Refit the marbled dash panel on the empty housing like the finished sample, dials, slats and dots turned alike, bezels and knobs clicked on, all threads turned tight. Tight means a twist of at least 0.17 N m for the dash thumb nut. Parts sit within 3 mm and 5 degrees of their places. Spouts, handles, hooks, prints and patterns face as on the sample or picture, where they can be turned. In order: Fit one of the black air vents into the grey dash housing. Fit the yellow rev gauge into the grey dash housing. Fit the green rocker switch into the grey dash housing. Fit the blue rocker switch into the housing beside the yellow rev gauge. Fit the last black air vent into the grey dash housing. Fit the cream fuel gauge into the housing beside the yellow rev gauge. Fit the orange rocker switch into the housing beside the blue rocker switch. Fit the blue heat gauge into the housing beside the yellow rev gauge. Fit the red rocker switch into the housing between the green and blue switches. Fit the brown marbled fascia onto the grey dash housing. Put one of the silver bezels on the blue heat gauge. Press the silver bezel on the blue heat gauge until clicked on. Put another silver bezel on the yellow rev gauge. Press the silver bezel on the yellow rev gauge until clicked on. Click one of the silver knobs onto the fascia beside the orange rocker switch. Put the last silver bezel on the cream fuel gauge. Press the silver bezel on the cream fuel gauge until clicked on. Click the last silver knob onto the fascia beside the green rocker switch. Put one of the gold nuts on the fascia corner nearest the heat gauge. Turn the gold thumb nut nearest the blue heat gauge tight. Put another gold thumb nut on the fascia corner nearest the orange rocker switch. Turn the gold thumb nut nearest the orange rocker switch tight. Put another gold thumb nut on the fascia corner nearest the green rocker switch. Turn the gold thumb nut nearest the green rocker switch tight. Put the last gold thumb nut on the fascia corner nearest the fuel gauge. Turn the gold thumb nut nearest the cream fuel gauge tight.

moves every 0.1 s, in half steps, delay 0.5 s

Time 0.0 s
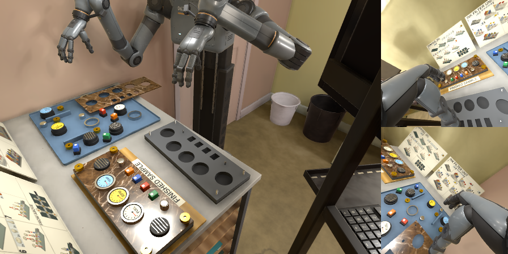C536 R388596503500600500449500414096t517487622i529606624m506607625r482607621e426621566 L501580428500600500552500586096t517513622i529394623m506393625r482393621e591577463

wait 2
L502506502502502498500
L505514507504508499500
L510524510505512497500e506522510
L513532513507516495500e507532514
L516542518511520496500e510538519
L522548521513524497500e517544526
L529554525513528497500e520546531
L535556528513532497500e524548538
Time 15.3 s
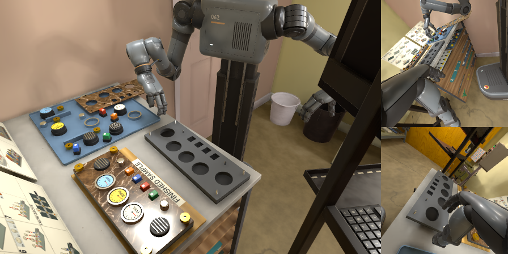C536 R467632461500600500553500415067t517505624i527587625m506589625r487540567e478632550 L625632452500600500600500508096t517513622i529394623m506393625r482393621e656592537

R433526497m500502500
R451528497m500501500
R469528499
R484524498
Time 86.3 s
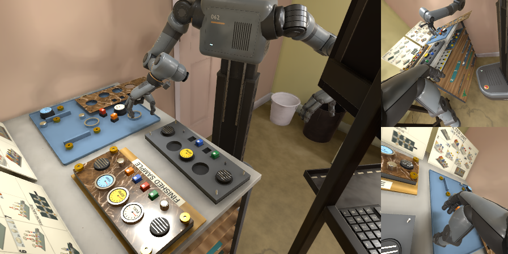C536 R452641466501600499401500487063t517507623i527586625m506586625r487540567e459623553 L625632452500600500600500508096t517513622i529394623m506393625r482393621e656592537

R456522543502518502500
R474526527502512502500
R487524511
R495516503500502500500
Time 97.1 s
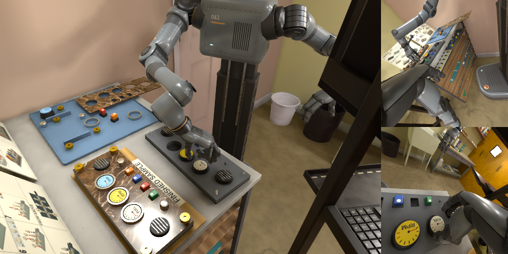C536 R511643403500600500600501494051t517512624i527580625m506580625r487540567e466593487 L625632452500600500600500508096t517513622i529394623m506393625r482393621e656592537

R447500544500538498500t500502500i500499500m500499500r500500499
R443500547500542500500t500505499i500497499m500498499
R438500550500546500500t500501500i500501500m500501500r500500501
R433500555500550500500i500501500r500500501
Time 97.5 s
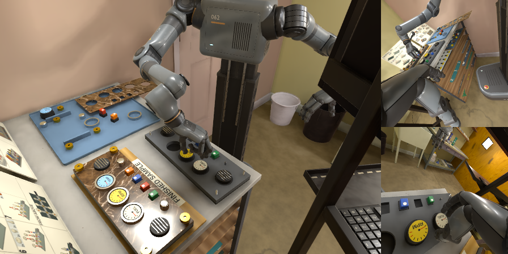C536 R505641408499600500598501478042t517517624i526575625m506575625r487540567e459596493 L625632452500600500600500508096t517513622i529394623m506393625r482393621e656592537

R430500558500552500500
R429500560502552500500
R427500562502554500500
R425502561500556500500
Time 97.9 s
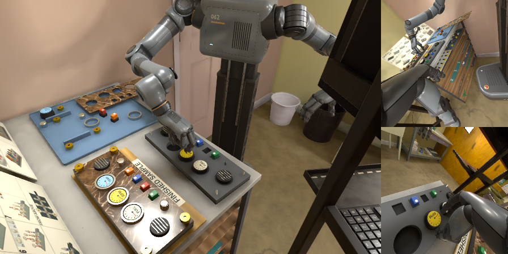C536 R493641418500600500587500450037t517520623i526573624m506573624r487540566e447601510 L625632452500600500600500508096t517513622i529394623m506393625r482393621e656592537

R425502561500556500500
R425500563500556500500
R423500563500558500500
R422502565502558500500
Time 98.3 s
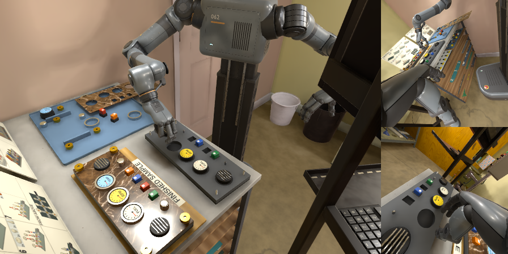C536 R478641430500600500561500421039t517519623i526575625m506575624r487540567e439603531 L625632452500600500600500508096t517513622i529394623m506393625r482393621e656592537

R420502566502560500500
R417500568502562500500
R417500568500562500500
R417502570502562500500
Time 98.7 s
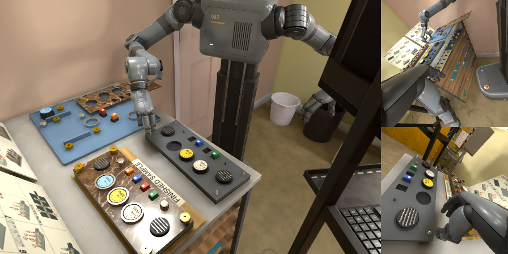C536 R462641444500600499523499403039t517519623i526575625m506575624r487540567e437602552 L625632452500600500600500508096t517513622i529394623m506393625r482393621e656592537

R417502570502562500500
R423504563502558500500
R432508557502552500500
R443518547502544500500
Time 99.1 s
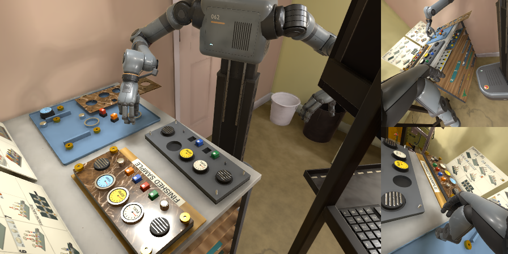C536 R445641458500600499478500402039t517519623i526575625m506575624r487540567e440601570 L625632452500600500600500508096t517513622i529394623m506393625r482393621e656592537

R455526535502534500500
R475528521500520500500
R490524510500508500500
R495516503
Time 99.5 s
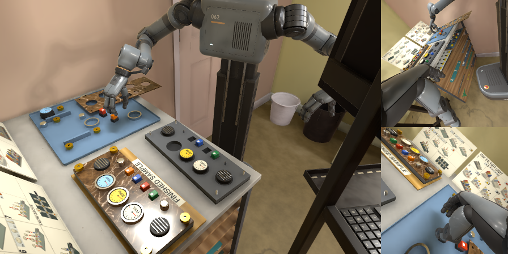C536 R428641472500600499439500421039t517519623i526575625m506575624r487540567e447602582 L625632452500600500600500508096t517513622i529394623m506393625r482393621e656592537

R498508502
hold
hold
hold
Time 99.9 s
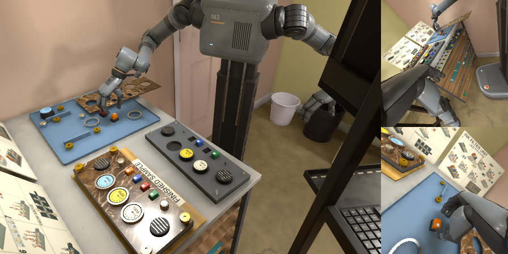C536 R420646479501600499424500436039t517519623i526575625m506575624r487540567e451605585 L625632452500600500600500508096t517513622i529394623m506393625r482393621e656592537

R500510500t500504500i500495500m500495500
R500522500
R500528502i500495500
R500528502t500503500i500495500m500495500
R500518500t500503500i500495500
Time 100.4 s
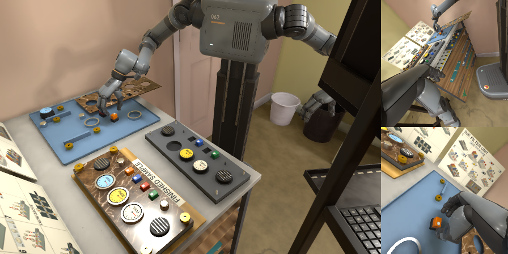C536 R419648479500600500423500436039t517519623i526575625m506575624r487540567e452605585 L625632452500600500600500508096t517513622i529394623m506393625r482393621e656592537

Ri500495500m500495500
Rt500503500i499495500m500495500
Rt500503500i499495500m500495500
Rt500501500i500499500m500495500
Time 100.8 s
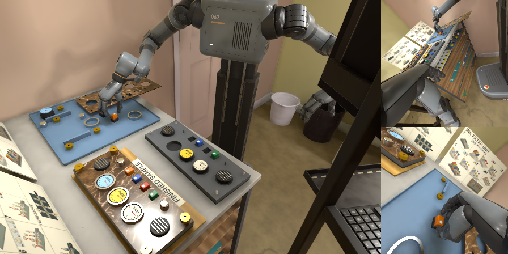C536 R419651479500600500423500436031t517523623i526570625m506570624r487540567e453606585 L625632452500600500600500508096t517513622i529394623m506393625r482393621e656592537

Rt500499500m500495500
Ri500500499m500495500
Rm500495500
Rm500495500
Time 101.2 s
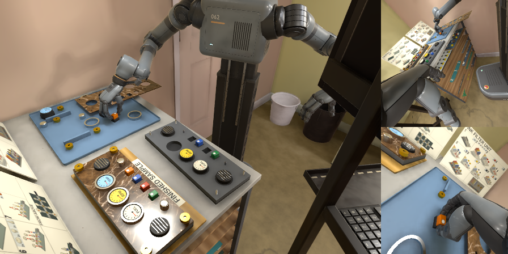C536 R419654479500600500423500436023t517526623i525565625m506564624r487540567e454607585 L625632452500600500600500508096t517513622i529394623m506393625r482393621e656592537

Rm500495500
Rt500506499i500498500m500499499r500500499
Rt501515497i499494498m500496497r500500497
Rt501517496i499492498m500495497
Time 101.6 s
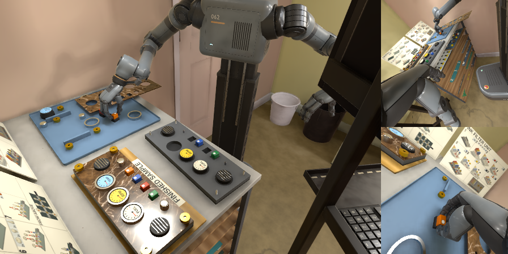C536 R419654479500600500423500436020t517525623i525564625m506558625r487540567e454607585 L625632452500600500600500508096t517513622i529394623m506393625r482393621e656592537

Ri499491497r500500497
R500496500i499489497m500496498r500500497
R500488500t502514496i499488497m500496498r500500497
R500478500r500500497
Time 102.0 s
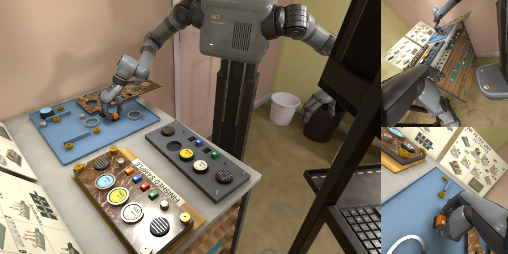C536 R419654479500600500423500436017t517525623i525564624m506553625r487540567e454607585 L625632452500600500600500508096t517513622i529394623m506393625r482393621e656592537

R502468500500498500500t502515496r500500497
R511452494500488500500i499488496
R525444489502476500500t503516495r500501497
R541456480502460500500i499487496
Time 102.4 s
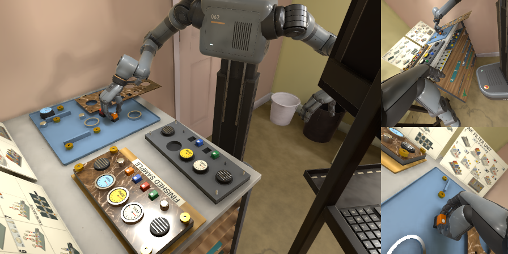C536 R419653479500600500423500436012t516529623i525565625m506551623r487540563e454607585 L625632452500600500600500508096t517513622i529394623m506393625r482393621e656592537

R555474475500448500500t503517495m500496498e476464507
R561488473500440500500t503518494i499486495r500501499
R562494471500438500500t503520494i499485495m500495498
R562498471500438500500r500501499
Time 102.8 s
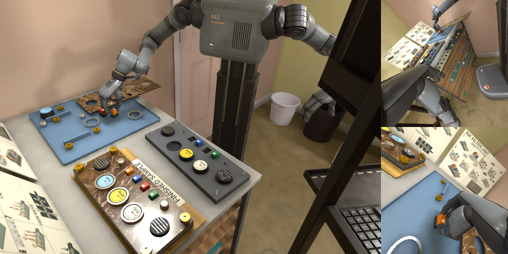C536 R420647479500600499426500433012t516529623i525564625m506551623r487540559e452605586 L625632452500600500600500508096t517513622i529394623m506393625r482393621e656592537

R564500469498438498500
R562500471498440498500m500496498
R559500472500442500500
R557500474500444500500
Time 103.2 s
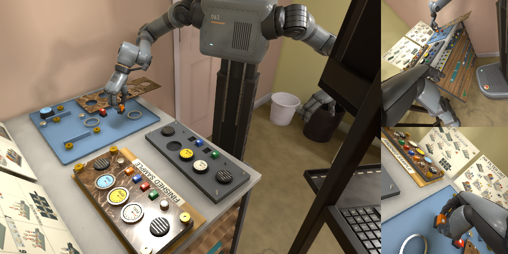C536 R431640474500600501454500411011t517530623i525565625m506550622r487542557e447597586 L625632452500600500600500508096t517513622i529394623m506393625r482393621e656592537

R555500473500446498500
R555500473500446498500
R555500473500448498500
R555500475498448498500
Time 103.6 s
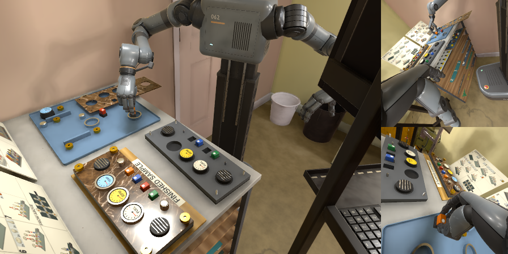C536 R444640468500600500498500400011t517530623i525565625m506550623r486543556e440591582 L625632452500600500600500508096t517513622i529394623m506393625r482393621e656592537

R557500474498446498500i499484495m500497499
R559500472500442500500
R559498472500440500500
R562498471500440500500
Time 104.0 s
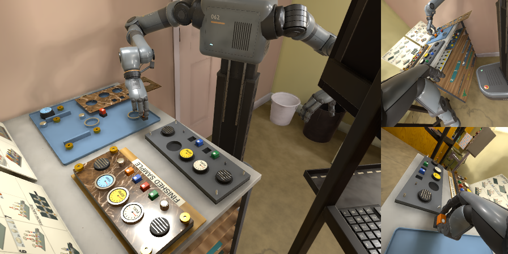C536 R456640463500600501538501407011t517530623i525565625m506550623r486543556e434588573 L625632452500600500600500508096t517513622i529394623m506393625r482393621e656592537

R564500471500440500500
R564500471500438500500
R564500471500438500500
R564498471500440500500
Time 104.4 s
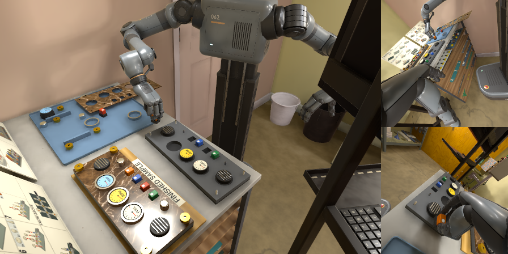C536 R469640457500600500572500430011t517530623i525565625m506550623r486543556e432591559 L625632452500600500600500508096t517513622i529394623m506393625r482393621e656592537

R561500473500440500500
R557502476500444500500
R552506477500452500500
R543512481500460500500
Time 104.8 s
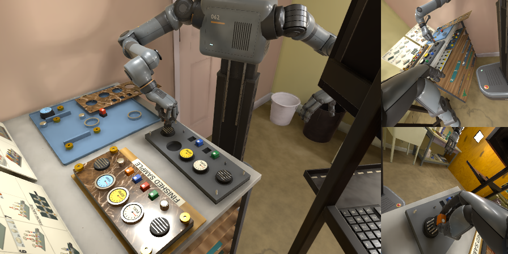C536 R482640451500600500595500469011t517530623i525565625m506550623r486543556e433596540 L625632452500600500600500508096t517513622i529394623m506393625r482393621e656592537

R534518485500468500500
R520520492500480500500
R509520496500490500500
R502514498
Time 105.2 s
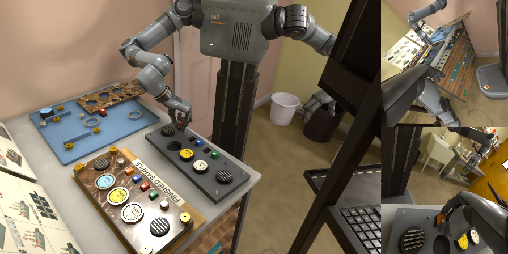C536 R495640445500600500599500514011t517530623i525565625m506550623r486543556e439598520 L625632452500600500600500508096t517513622i529394623m506393625r482393621e656592537

Ri499483494m500498499
hold
R500500500
hold
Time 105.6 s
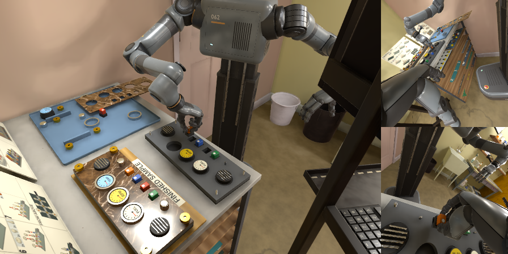C536 R503644442500600500593500537011t517530623i525565625m506550623r486543556e445598509 L625632452500600500600500508096t517513622i529394623m506393625r482393621e656592537

hold
R504500499502500509500
R511502498506502518500
R513502499508502520500
R511502498508502520500
R508504500505502513500
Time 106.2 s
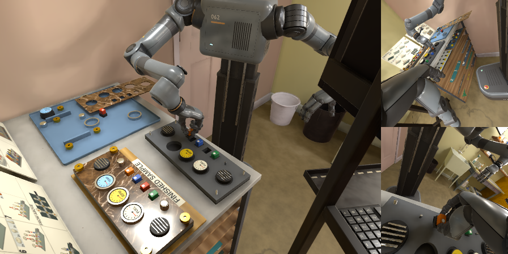C536 R503646441500600500592500538011t517530623i525565625m506550623r486543556e446599509 L625632452500600500600500508096t517513622i529394623m506393625r482393621e656592537

R502506500
R502508502
R504508501
R506508499
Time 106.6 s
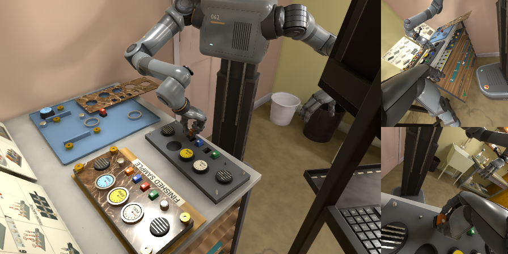C536 R504646441489599504592508538011t517530623i525565625m506550623r486543556e448597505 L625632452500600500600500508096t517513622i529394623m506393625r482393621e656592537

R509504498
R506502499
R502502500500500498500
R498508502499500494500m500499500
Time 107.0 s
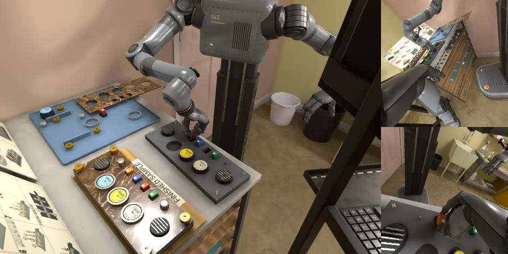C536 R505647441483598506592513537011t517530623i525565625m506550623r486543556e449597503 L625632452500600500600500508096t517513622i529394623m506393625r482393621e656592537

R494512501499500487500
R490514500497500477500
R487516501496500470500
R489518502499500477500
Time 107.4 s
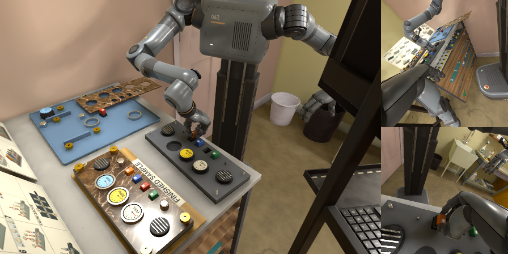C536 R507648441484598506592513537011t517530623i525565625m506550623r486543556e450598502 L625632452500600500600500508096t517513622i529394623m506393625r482393621e656592537

R492518500501500488500
R496512499
hold
R500508502500500500500
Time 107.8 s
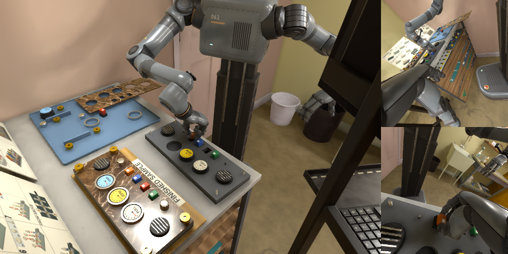C536 R506650441493600505593504537011t517530623i525565625m506550624r486543556e449599505 L625632452500600500600500508096t517513622i529394623m506393625r482393621e656592537

hold
hold
R500504500t503514496i499486496
R500500500t501505499i500495499m500499500
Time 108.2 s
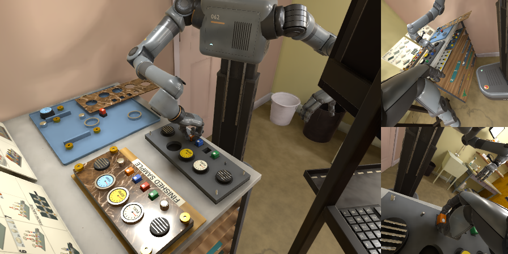C536 R504653441504600505593494537011t517531623i525565625m506550624r486543556e449602508 L625632452500600500600500508096t517513622i529394623m506393625r482393621e656592537

Rt500499500i500501500m500501500
R498498500t500499500i500501500m500502500
R498496502t500498500i500501500m500502500
R500492500t500498500i500502500m500503500
R500480500t500495500i500505499m500508500r500499502
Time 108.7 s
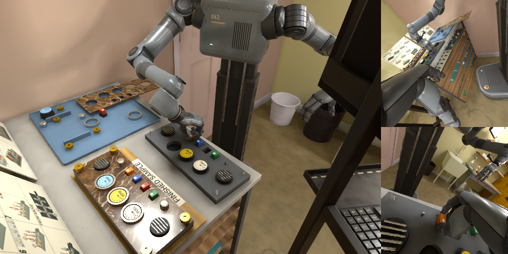C536 R504653441504600504593494537011t517531623i525565625m506550624r486543556e449602508 L625632452500600500600500508096t517513622i529394623m506393625r482393621e656592537

R496468501500502500500t500490500i501510499m500520500r500499505
R476458507500512500500t500485500i501513499m500524500r500498507
R452456514500522498500t500483500i501515500m500523500r500498506
R421468521500536498500t500486500i501511500m500516500r500499505
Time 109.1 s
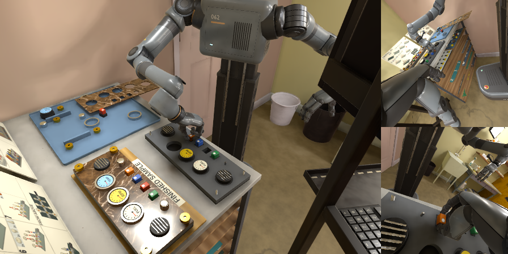C536 R504652441504600505593494537015t517529623i525568626m506552624r486543556e449602508 L625632452500600500600500508096t517513622i529394623m506393625r482393621e656592537

R397484528502546500500t500493500i500505500
R382494533502552500500t500498500r500500502
R378498534502556498500i500499500
R378500534502556500500r500500501
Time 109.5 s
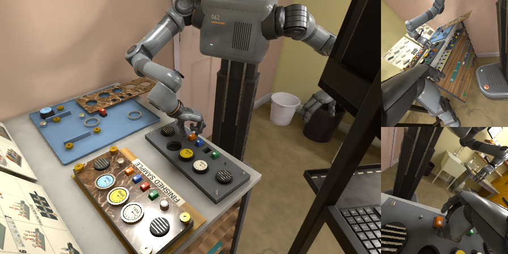C536 R502646442504600504594494534038t517519623i526577625m506570624r487541561e446600510 L625632452500600500600500508096t517513622i529394623m506393625r482393621e656592537

R378502532502556500500
R380502533502556500500e481464586
R378502534502556500500
R378500534502556502500
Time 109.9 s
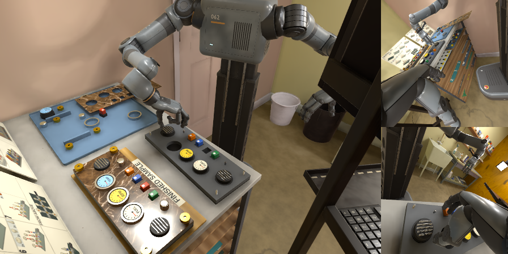C536 R482641447506600503600494502063t517507623i527587625m506586624r487540566e436597527 L625632452500600500600500508096t517513622i529394623m506393625r482393621e656592537

R380500535503556503500
R380500533502556500500
R378500532502556500500e500466547
R378500532502556502500
